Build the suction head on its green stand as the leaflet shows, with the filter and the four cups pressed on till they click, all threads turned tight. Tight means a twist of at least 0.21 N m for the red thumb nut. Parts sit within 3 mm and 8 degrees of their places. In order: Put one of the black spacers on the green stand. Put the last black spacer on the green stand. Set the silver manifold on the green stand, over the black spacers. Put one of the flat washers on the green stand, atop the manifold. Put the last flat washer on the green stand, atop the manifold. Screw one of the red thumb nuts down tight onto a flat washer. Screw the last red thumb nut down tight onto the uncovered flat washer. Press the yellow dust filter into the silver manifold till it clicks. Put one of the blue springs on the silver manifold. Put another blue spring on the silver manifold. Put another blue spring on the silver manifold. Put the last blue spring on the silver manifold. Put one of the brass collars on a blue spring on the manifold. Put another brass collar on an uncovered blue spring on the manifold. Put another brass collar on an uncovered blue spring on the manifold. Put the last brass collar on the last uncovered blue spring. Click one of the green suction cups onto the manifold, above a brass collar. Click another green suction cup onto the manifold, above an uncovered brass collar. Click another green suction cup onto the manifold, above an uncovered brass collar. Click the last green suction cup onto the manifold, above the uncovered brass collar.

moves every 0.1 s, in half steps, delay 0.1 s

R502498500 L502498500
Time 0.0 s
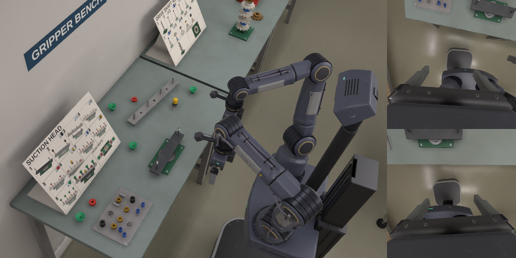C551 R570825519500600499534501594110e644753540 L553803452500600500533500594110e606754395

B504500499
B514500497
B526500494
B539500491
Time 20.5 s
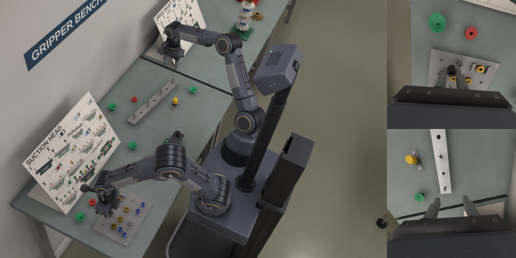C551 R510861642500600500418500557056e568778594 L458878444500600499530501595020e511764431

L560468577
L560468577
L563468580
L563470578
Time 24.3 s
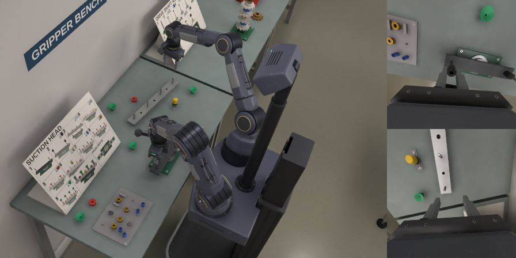C551 R510862642500600500418500557056e568778595 L501865500500600500530500595020e525755446

L502510498
L502510498
L502510498
L500510498
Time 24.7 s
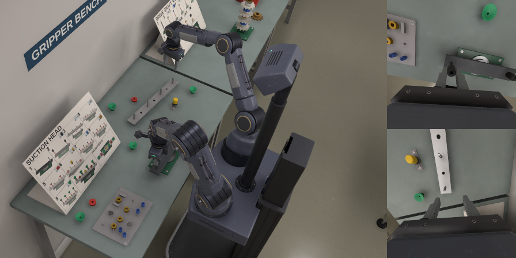C551 R510862642500600500418500557056e568778595 L501868500500600500530500595020e524755447

L500510498
L502510498
L502510498
L502510498
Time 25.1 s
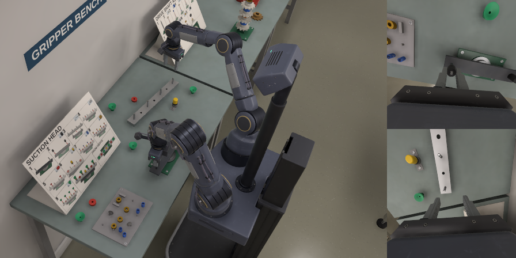C551 R510862642500600500418500557056e568778595 L501870500500600500530500595020e523756449

L502510498
L502510500
L502510498
L502510498
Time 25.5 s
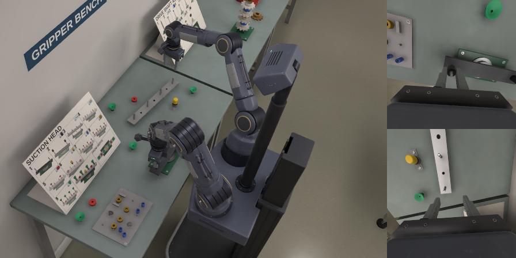C551 R510862642500600500418500557056e568778595 L501873500500600500530500595020e522756451

L502510498
L500510498
L500510498e486506502
L502510498
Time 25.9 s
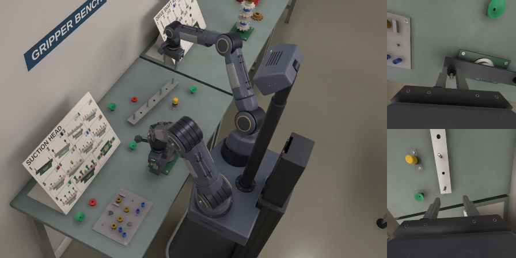C551 R510862642500600500418500557056e568778595 L501875500500600500530500595020e521757452

L502510498
L502510500
L502510498
L500506498
